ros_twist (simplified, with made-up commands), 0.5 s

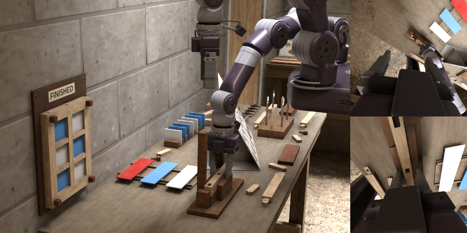R 309 258 81, 1 -1 -100, 100 -1 1, 40. L 312 404 400, 0 0 -100, 40 -92 0, 94. Base. Camera -136 1790 710, 35 -90 -27, -93 -37 1

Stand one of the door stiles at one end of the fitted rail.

right_twist: {linear: {x: 0.004, y: -0.009, z: 0.210}, angular: {x: -0.01, y: 0.00, z: -0.02}}
right_gripper: {position: 0.056}
left_twist: {linear: {x: 0.001, y: 0.000, z: 0.000}, angular: {x: 0.00, y: 0.00, z: 0.00}}
left_gripper: {position: 0.056}
cmd_vel: {linear: {x: 0.000, y: 0.000}, angular: {z: 0.000}}
